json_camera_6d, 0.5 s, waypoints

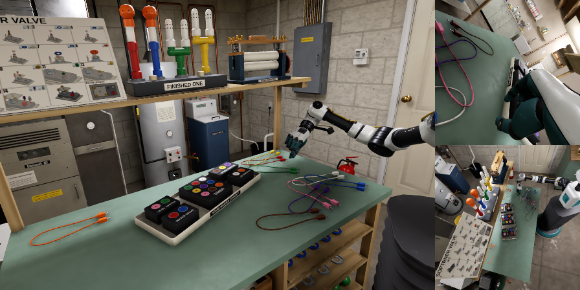R 347 49 1133, -38 90 21, -51 -1 -86, 16, tips 15 25 124, 15 69 126, 6 44 74, -10 40 66, -21 39 60. Base. Camera 547, -6 -94 -32
{"arm": {"position": [0.347, 0.049, 1.133], "rotation": [0.770, 0.432, -0.469, -0.514, -0.014, -0.858], "gripper": 0.016, "thumb": [0.015, 0.025, 0.124], "index": [0.015, 0.069, 0.126], "middle": [0.006, 0.044, 0.074], "ring": [-0.010, 0.040, 0.066], "little": [-0.021, 0.039, 0.060]}, "base": [0.000, 0.000, 0.000]}

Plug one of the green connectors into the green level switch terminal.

{"arm": {"position": [0.367, 0.093, 1.191], "rotation": [0.895, 0.430, -0.121, -0.279, 0.326, -0.903], "gripper": 0.016, "thumb": [0.015, 0.025, 0.124], "index": [0.015, 0.069, 0.126], "middle": [0.006, 0.044, 0.074], "ring": [-0.010, 0.040, 0.066], "little": [-0.021, 0.039, 0.059]}, "base": [0.000, 0.000, 0.000]}
